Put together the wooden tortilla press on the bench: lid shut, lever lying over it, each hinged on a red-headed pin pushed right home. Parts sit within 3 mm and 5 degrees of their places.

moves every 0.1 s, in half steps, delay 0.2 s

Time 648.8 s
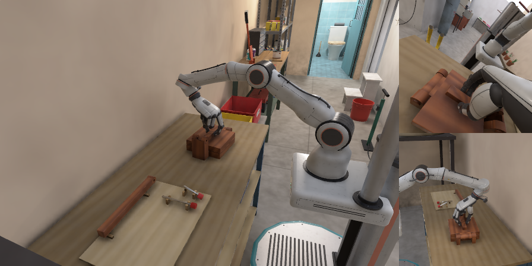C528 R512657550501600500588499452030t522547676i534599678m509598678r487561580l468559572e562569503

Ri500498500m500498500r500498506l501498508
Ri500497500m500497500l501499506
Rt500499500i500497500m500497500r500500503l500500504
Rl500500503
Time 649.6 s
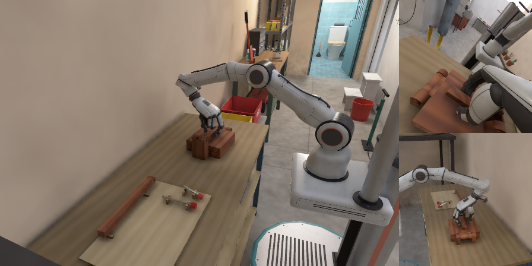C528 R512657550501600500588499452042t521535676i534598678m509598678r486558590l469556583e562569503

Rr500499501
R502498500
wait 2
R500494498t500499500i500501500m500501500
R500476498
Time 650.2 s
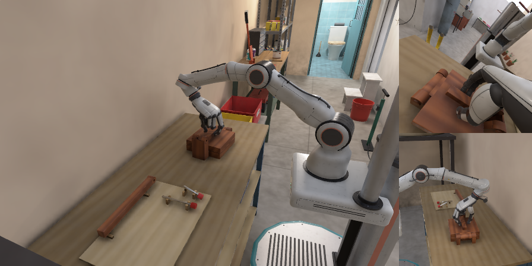C528 R512657550501600500588499452042t521535676i534598678m509598678r486557593l470555584e562569503

R499454496500498500500
R489438479500484500500
R477434459500470502500
R462448437501454502500
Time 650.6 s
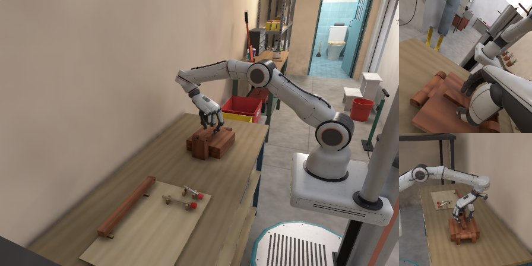C528 R511650549501600500589499454044t521534676i534599678m509599678r486557593l470555584e563568503

R452466425501444502500
R448478417501438502500
R449484420501438502500
R448490417500438502500
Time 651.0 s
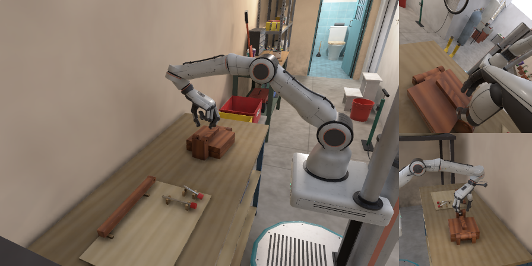C528 R502640536498600500599502488044t521534676i534599678m509599678r486557593l470555584e562560492

R449494420499438504500
R449496422499440504500
R449498422497440503500
R449504422497440503500
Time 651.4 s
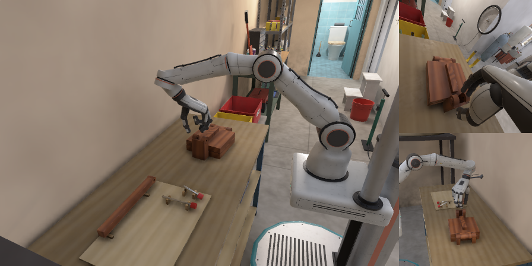C528 R490639519497600499593503535044t521534676i534599678m509599678r486557593l470555584e561555478

R449508422497438503500
R449512422497440503500
R447516421495438505500
R448516424495440505500
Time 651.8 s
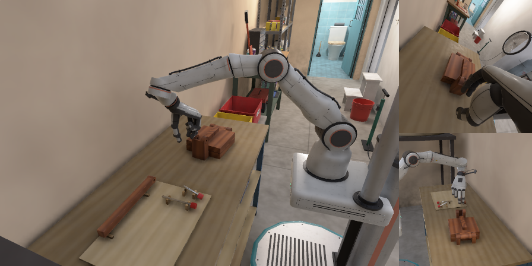C528 R478640501498600495568505573044t521534676i534599678m509599678r486557593l470555584e562552467

R450516424495440503500
R447516423497438503500
R447516423495438505500
R447516421495438505500
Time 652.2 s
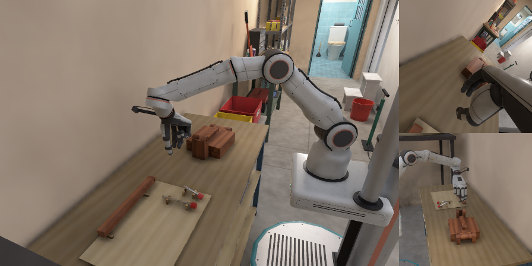C528 R466644484501600491528508596044t521534676i534599678m509599678r486557593l470555584e562550459

R447516423495440503500
R447516423495440503500
R447516423495440503500
R447518421496438501500
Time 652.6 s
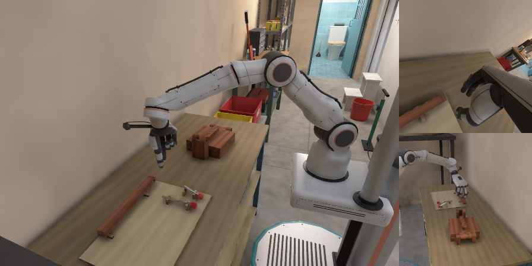C528 R454649467505599490482511598044t521534676i534599678m509599678r486557593l470555584e562551453

R447518423494440501500
R445518423494440501500
R446516425496440501500
R448516428494442501500
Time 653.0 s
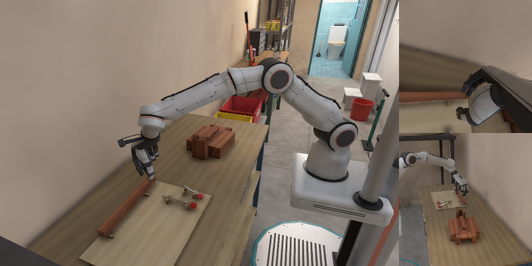C528 R443653449512599490440515578044t521534676i534599678m509599678r486557593l470555584e559555449

R450514432493446502500
R461512447495458503500
R475506467495474503500
R487502485495486503500
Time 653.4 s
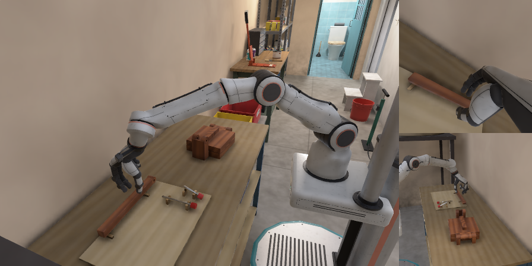C528 R432657433517598495413518546044t521534676i534599678m509599678r486557593l470555584e553564445

hold
hold
hold
hold
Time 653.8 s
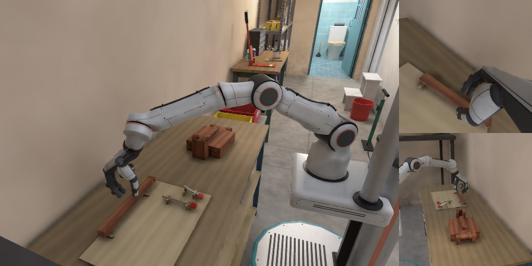C528 R429658430517598495409518537044t521534676i534599678m509599678r486557593l470555584e551568445

hold
R503498505
hold
hold
R501498502
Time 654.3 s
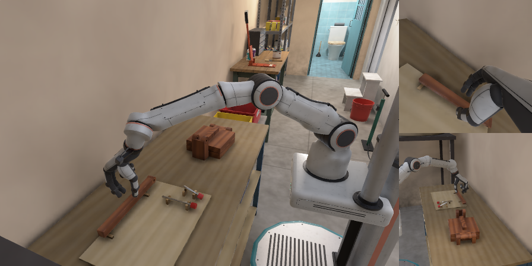C528 R429658430517598494409518537044t521534676i534599678m509599678r486557593l470555584e551567445

hold
hold
R503514503
R503530503
R505538503
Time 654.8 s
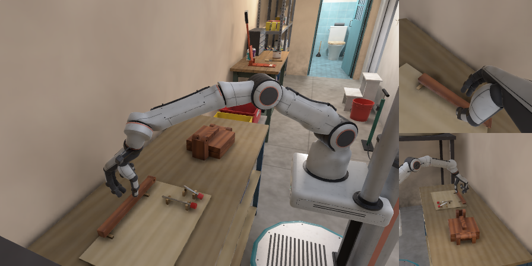C528 R429658431516598494409517537044t521534676i534599678m509599678r486557593l470555584e551567445

R504534501500500500500
R502532500
R502528500
R502516500
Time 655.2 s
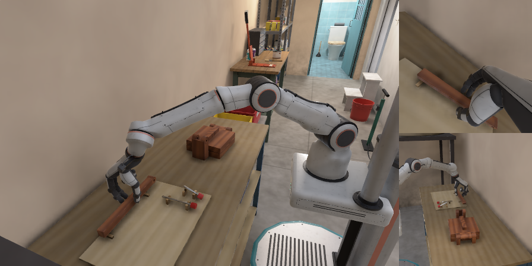C528 R429667431517598494409518537044t521534676i534599678m509599678r486557593l470555584e550569445

hold
hold
Rt500502500i500497500m500498500
Rt500505500i500495500m500495500
hold
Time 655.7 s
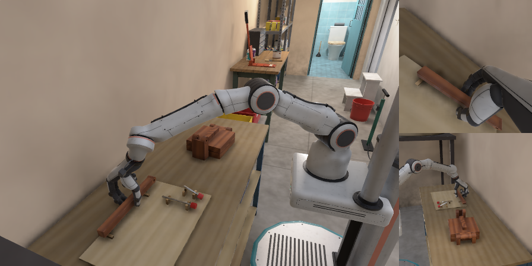C528 R429670431517598494409518537044t521534676i534599678m509599678r486557593l470555584e549571445

Rt500504500i500495500m500495500
Rt500503500i500495500m500495500
Rt500503500i500495500
Rt500504500i500501500m500495500
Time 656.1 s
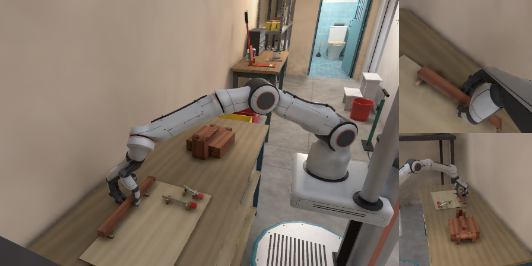C528 R429670431517598494409518537034t521539676i534594678m509594678r486557593l470555584e549571445

Rt500499500i500502500m500495500
Rt500506499i499496499m500498499
R503498503t502520494i498488497m500492496r500501497l501501497
Rt503534489i498482495m499487494r500500496l501501496
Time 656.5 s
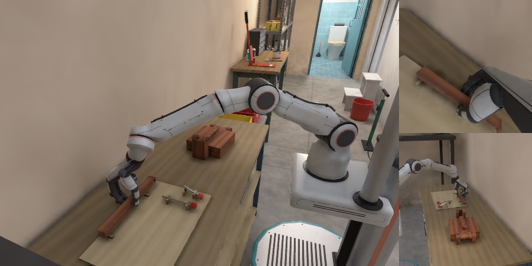C528 R429670431517598494409518537030t521540677i534593678m509590678r486557593l470555584e549571445

Rt503536487i498483495m499484493r500500496
Ri498482494m499483492r500500496l501501496
R502498500i497481494r500500496
Rr500501496l501501497
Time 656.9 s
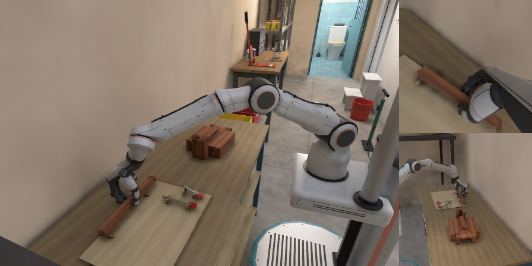C528 R429670431517598494409518537025t521543676i534589678m508589678r486557590l470556581e549571445

Rr500501496l500501497
hold
R503494503500502500500r499501496l500501497
R508476510500508500500
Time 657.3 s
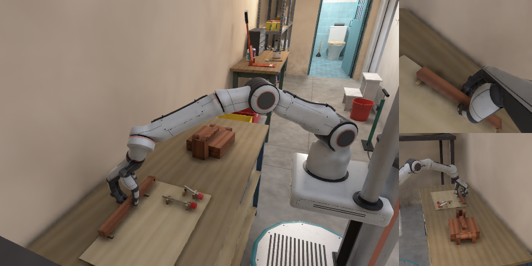C528 R429670431517598494409518537024t521543676i533589678m508589677r486558585l470558577e549571445

R515456522500516500500r499501497l500501497
R530450544500532500500
R546460565499546498500r500502499l500501499
R554468575499552498500
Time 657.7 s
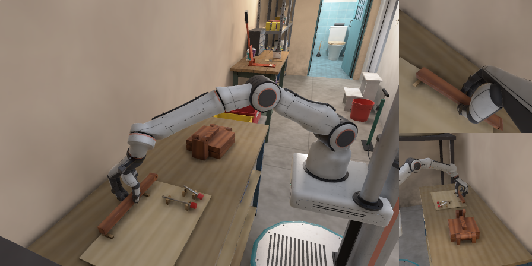C528 R431666433516598493411518543024t521544676i533589678m508589677r486558581l469559573e551568445

R553466577499554498500
R553468577499556496500r500502499
R555468577499556496500
R556470575499554496500
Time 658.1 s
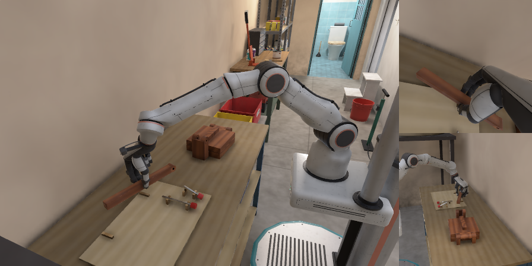C528 R441659447513598486433519572024t521544676i533589678m508589677r486560580l469560572e557557450

R556468575499554496500
R554468575499554496500
R555468577499556498500
R556470575499554498500
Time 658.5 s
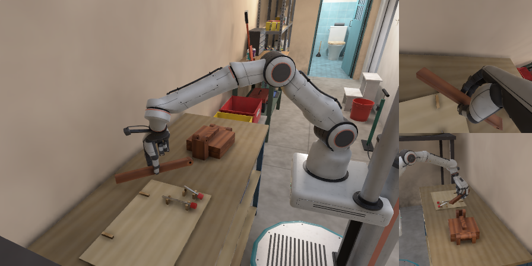C528 R452652463507598480468521592024t521544676i533589678m508589677r486561579l469560572e562551454

R554470573499554498500
R554470573499554498500
R554470573498554500500
R556470575498554500500
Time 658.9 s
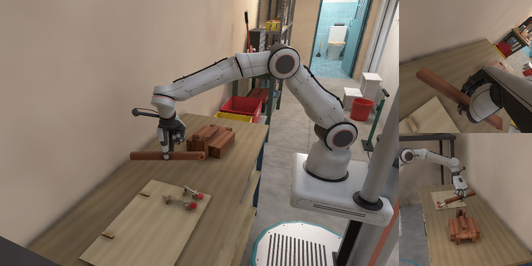C528 R463646479497597477508523597024t521544676i533589678m508589677r486561579l469560572e567546460

R558468576499556498500
R556468573497556497500
R554470573496556499500
R554476573498554500500
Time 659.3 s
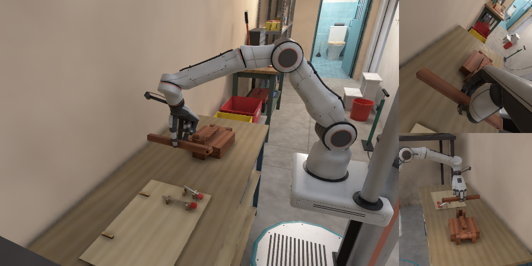C528 R474640495487597479546525585024t521544676i533589678m508589677r486561579l469560572e572542465

R554480573500554500500
R555488571500554500500
R555492571500556502500
R553494568500554502500
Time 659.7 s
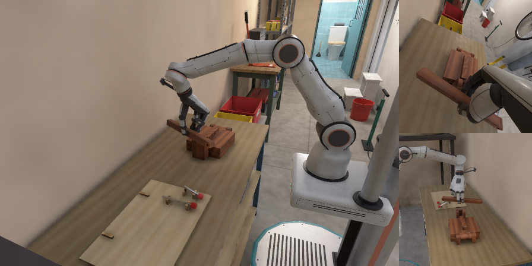C528 R485635510478596484576527559024t521544676i533589678m508589677r486561579l469560572e576540472

R555494571500554502500
R555494571500554502500
R555494571500556502500
R552494566500554502500
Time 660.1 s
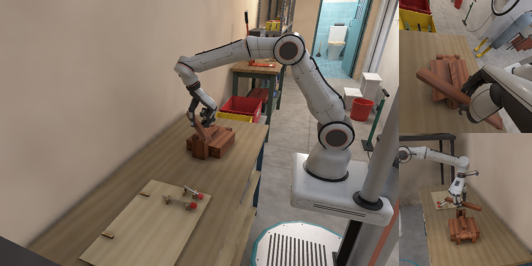C528 R496634526471596494593529524024t521544676i533589678m508589677r486561579l469560572e579540478

R553496568500554502500
R551496568500554502500
R548494565500552502500
R537494550500540502500
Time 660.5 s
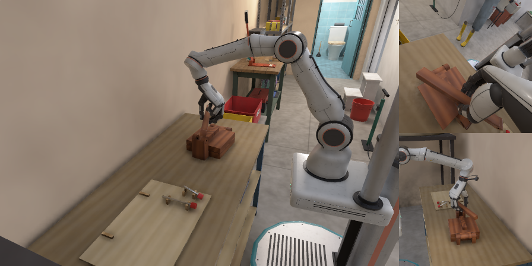C528 R508633541470595506594531484024t521544676i533589678m508589677r486561579l469560572e582540485

R528496536502528500500
R515498516502514500500t505534488m500483493
hold
hold
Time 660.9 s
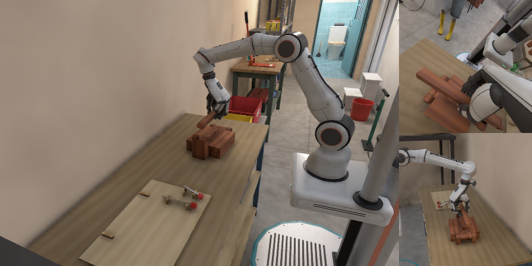C528 R516633553472595516584532456024t521544676i533589678m508589677r486561579l469560572e584541491

hold
hold
R500496498
R501496496
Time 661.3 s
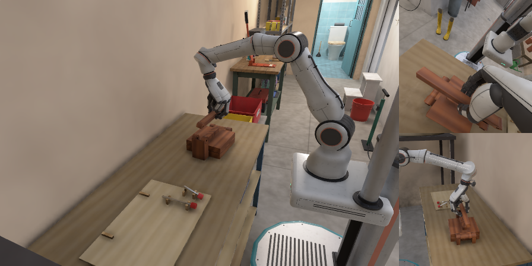C528 R517633554472595517583532454024t522544676i534589678m510589678r486561579l469560572e584541491

hold
hold
hold
R500512498
R501528496
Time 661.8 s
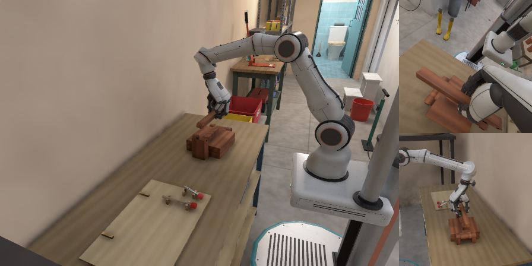C528 R516633554472595517583532454024t522544676i534589678m510590678r486561579l469560572e585541491

R501534496
R501526496501500502500
R501514496
hold
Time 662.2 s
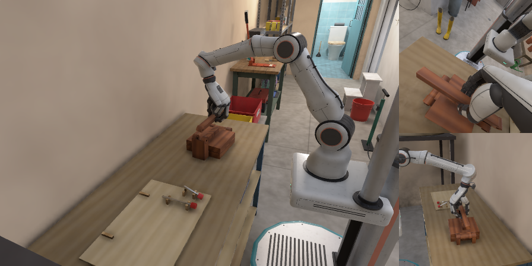C528 R516638553472595517583532454024t522544676i534589678m510590678r486561579l469560572e584541492

hold
hold
R502500500
R502504500
R502506500498502500500
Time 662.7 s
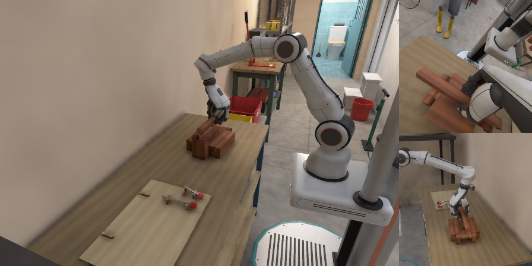C528 R516640553472594517583533455024t522544676i534589678m510590678r486561579l469560572e584541491

R502504499
R504504499500500500500
R505504497
R505504497500500498500
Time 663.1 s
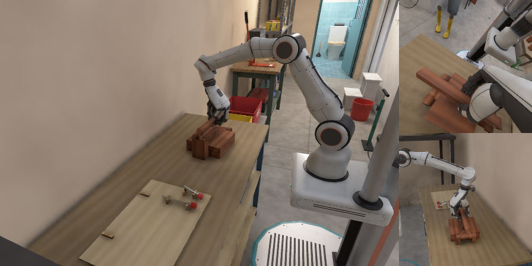C528 R516642553472595517582533453024t522544676i534589678m510590678r486561579l469560572e583542492

R502504499497500495500
R498508501493500488500
R493512504490500481500
R493516504490500481500
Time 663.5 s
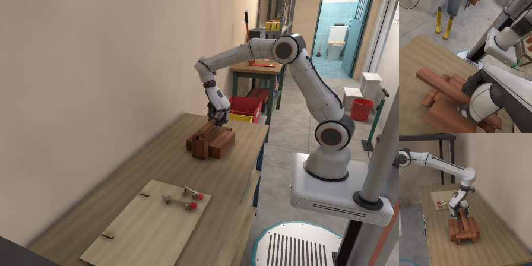C528 R517643553474595516583531454024t522544676i534589678m510590678r486561579l469560572e582543493

R496520501492500484500
R498520500495500488500
R498518500498500493500
R500512500
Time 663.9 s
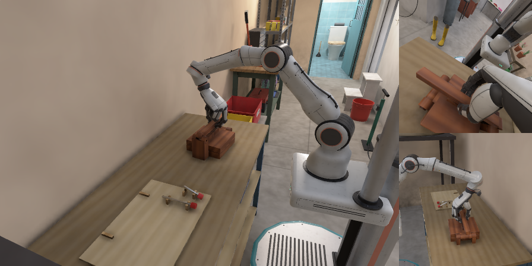C528 R516647553487599508586516452024t522544676i534589678m510589678r486561579l469560572e573553499

R500508498
R500504498
hold
hold
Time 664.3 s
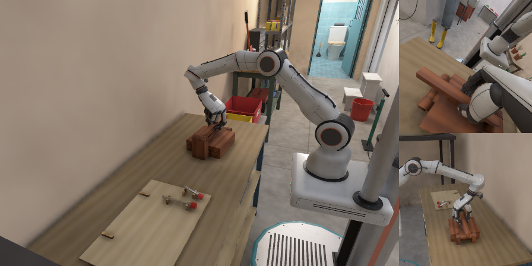C528 R516651553490599507587512452024t522544676i534589678m510590678r486561579l469560572e571556500

R502498499t503525492i498485495m498486494
Rt501509498i499495499m499495499
Rt500499500i500501500m500501500
Rt500499500i500501500m501501500
Rt500499500i500502500m501502500
Rt500499500i500502500m500502500
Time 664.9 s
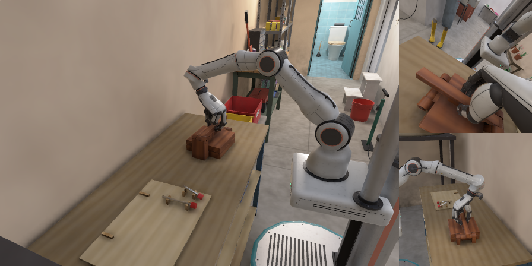C528 R516651553490599507587513452028t522542676i534591679m509591678r486561579l469560572e571556500

Rt500495500i500506500m500505500r500499502l500499502
Rt500493500i500506500m500506500r500500505l499500504
Rr500497508l500498505
Rt500498500m499502500r500498504l502497508
Rr500496506l502496505
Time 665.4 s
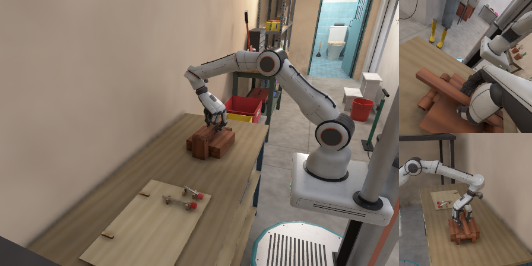C528 R515651553490599507587513452038t521537677i534597678m510596678r486561582l468559574e571556500

Rr500497505l501499503
Rl500500503
Rr500500503
hold
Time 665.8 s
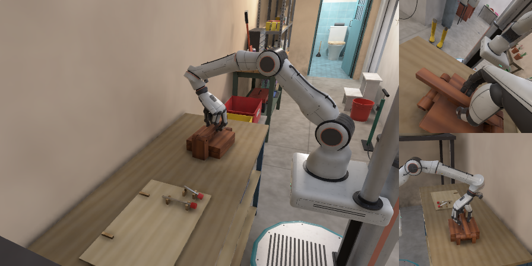C528 R515651553490599507587513452042t521534676i534598679m509598678r486556590l470556581e571556500

R502494499t500498500i500502499m500502499r500501502l501499501
R502474499t500492500i500508499m500508499
R502450499500498500500t500487500i500513500m500513500
R503434497500494500500t500489500i500511500m500511500
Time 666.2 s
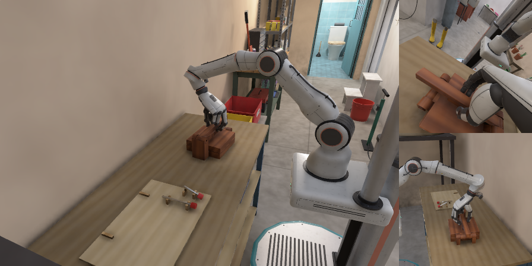C528 R516651553490599507587513452043t521534676i534598678m509598678r486556593l470556584e571556500

R508434494500488498500
R521460482505470497500i500502500m500502500
R532490471507450496500
R538502464508440494500
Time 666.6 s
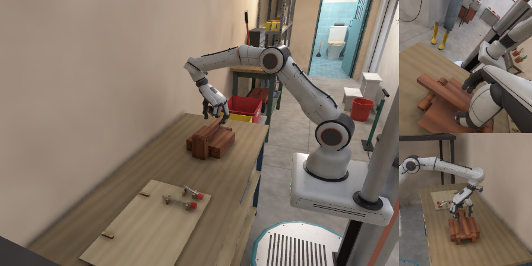C528 R516639553489599507589513456068t521522677i534611678m509611678r486557594l470555584e573552498

R539504464508440494500
R539506466510440494500
R541506465510440494500
R541512465510440494500
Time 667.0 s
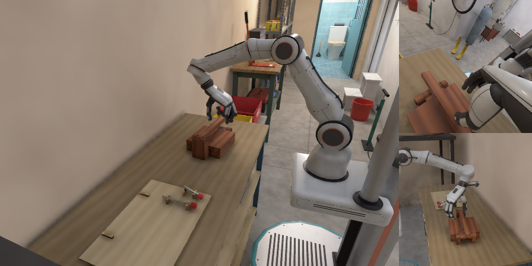C528 R523638546489599508599511495070t521521677i534612678m509612678r486557594l470555584e582540486

R539520466509442496500
R539532464509442498500
R541538465509442498500
R541542467510444500500
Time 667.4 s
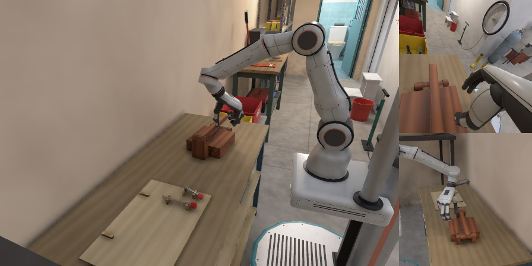C528 R531641539488599510591507540070t521521677i534612678m509612678r486557594l470555584e595531474

R536542472508450502500
R526542479506464501500
R515542487502480500500
R505526495
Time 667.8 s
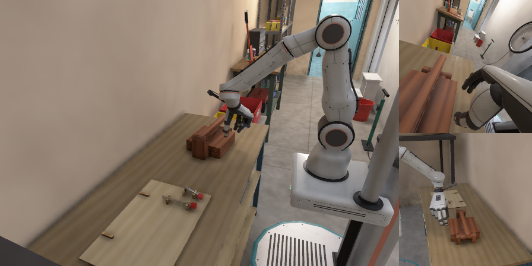C528 R538649533484598510570504571070t521521677i534612678m509612678r486557594l470555584e609526466

hold
R502498500
hold
hold
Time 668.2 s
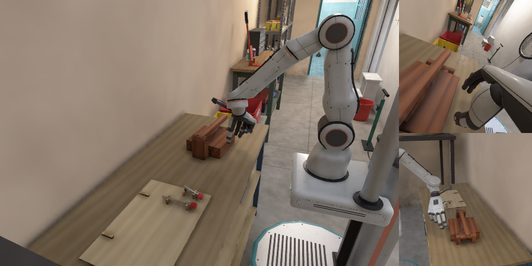C528 R541656531482598509560503580070t521521677i534612678m509612678r486557594l470555584e609525466

hold
R500498502
hold
R501500502
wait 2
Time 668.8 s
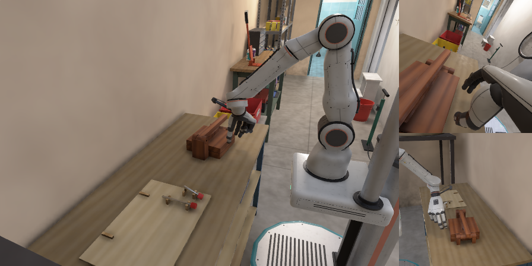C528 R541656531482598509560503580070t521521677i534612678m509612678r486557594l470555584e609526466

hold
R500522498502500500500
R500544498
R500554498
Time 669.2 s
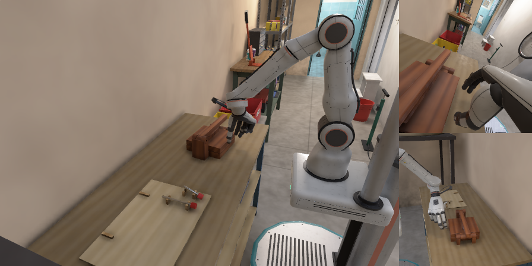C528 R541656531482598510560503580070t521521677i534612678m509612678r486557594l470555584e609526466

R498550500500498498500
R491532502
R484514508
R476502513
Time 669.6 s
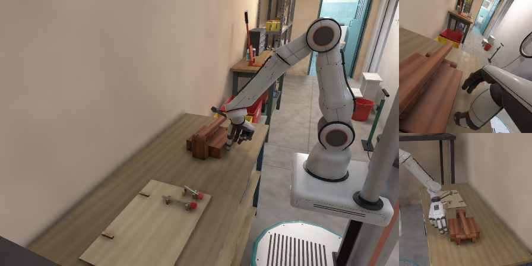C528 R540668531483598510559502580070t521521677i534612678m509612678r486557594l470555584e601528469

R470500515
R458500521501498502500
R442498527501496502500
R428498534501492502500t506499501
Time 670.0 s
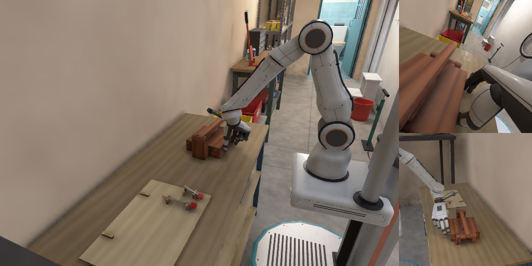C528 R536669533484598510560502580069t518522676i531612678m509612678r486557594l470555584e596530471

R426498536t508497501
R426498534501492502500t509497501
R428498532t510496501i504497500
R428498534501494504500
